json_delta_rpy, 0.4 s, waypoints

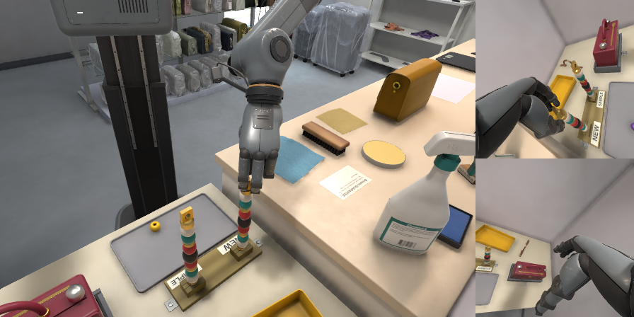R 549 -129 551, 0 0 -100, 100 0 0, 96, tips 17 -13 122, 29 106 123, 6 107 125, -18 107 121. L 581 232 243, -2 -1 -100, -96 27 2, 28, tips 17 -25 123, 26 -69 125, 6 -69 124, -13 -40 66. Base. Camera 977 97 606, -76 22 -61, 24 97 4

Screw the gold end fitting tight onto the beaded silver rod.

{"right": {"position": {"x": 0.6, "y": -0.9, "z": -0.6}}, "left": {"position": {"x": 1.4, "y": -0.4, "z": 0.1}, "rotation": {"roll": 0.3, "pitch": -0.5, "yaw": 45.7}, "thumb": {"thumb_x": 0.1, "thumb_y": 0.2, "thumb_z": 0.0}, "index": {"index_x": 0.1, "index_y": 0.3, "index_z": 0.0}, "middle": {"middle_x": 0.0, "middle_y": 0.4, "middle_z": 0.0}, "ring": {"ring_x": -0.1, "ring_y": -0.1, "ring_z": 0.3}}}
